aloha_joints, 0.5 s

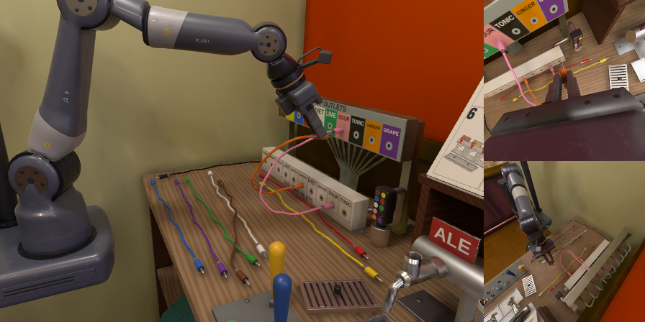R joints 23 28 69 9 51 -16, 620 -204 1153, 54 -10 -83, -17 -98 0, 13. Torso joints 518. Base. Camera 164 -813 1335, 38 86 -32, 91 -41 0
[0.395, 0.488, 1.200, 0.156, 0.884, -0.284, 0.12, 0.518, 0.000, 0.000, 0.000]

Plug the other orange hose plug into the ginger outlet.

[0.339, 0.770, 0.870, 0.271, 0.882, -0.440, 0.00, 0.518, 0.000, 0.000, 0.000]
